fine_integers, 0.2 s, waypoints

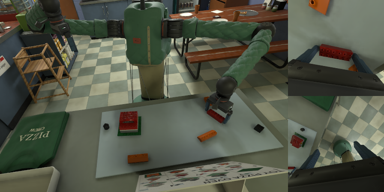R 576 -322 386, 0 0 -100, -52 -85 0, 110. L 654 509 26, 0 0 -100, -69 -72 0, 110. Base. Camera 1290 279 715, -72 -20 -66, -20 98 -8
57638,-32158,38594,-30208,8530,-12,11000,65370,50933,2627,29128,-11716,35,11000,0,0,0

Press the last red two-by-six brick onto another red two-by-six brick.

57655,-32161,38583,-30208,8529,-15,11000,65395,50905,2631,29128,-11719,42,7000,5,-2,1
